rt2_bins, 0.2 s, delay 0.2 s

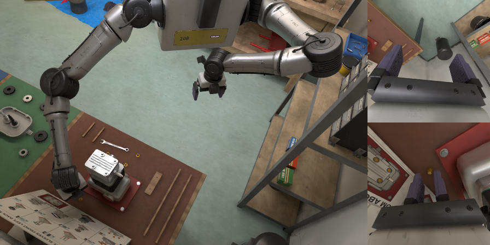R 475 -542 58, 0 0 -100, -50 87 0, 22. L 250 11 319, 0 0 -100, 0 100 0, 94. Base. Camera 877 -327 1164, -50 21 -84, 22 97 12

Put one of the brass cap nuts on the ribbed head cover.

0 128 128 115 128 128 128 195 128 128 128 128 128 128 0 128 128 128
